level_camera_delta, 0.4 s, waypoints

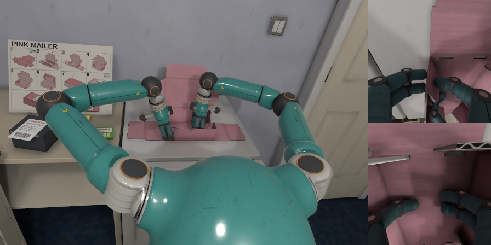R 111 623 881, -12 99 -6, 11 -5 -99, 33, tips 0 -26 129, 12 24 130, -12 25 131. L 7 593 797, 33 93 14, -12 -11 99, 10, tips 0 15 128, 12 -12 129, -12 -12 129. Base. Camera 627, 6 55 83, 99 -11 0

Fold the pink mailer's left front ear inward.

R501509499499500500510t500496503i500510506m500500501 L481473498506500501544t500522502i500479501m500479501 B500500500
